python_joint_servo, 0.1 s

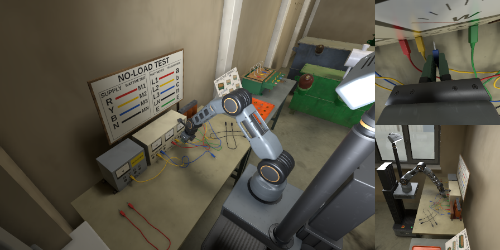R joints 8 42 100 10 16 -17, 596 -68 61, 37 0 -93, -1 -100 0, 11. Torso joints 509. Base. Camera 67 616 872, 47 -63 -62, -79 -61 2
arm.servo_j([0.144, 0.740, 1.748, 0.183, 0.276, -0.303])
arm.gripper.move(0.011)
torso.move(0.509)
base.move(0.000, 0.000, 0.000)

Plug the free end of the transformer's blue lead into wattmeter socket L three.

arm.servo_j([0.148, 0.748, 1.729, 0.180, 0.288, -0.303])
arm.gripper.move(0.000)
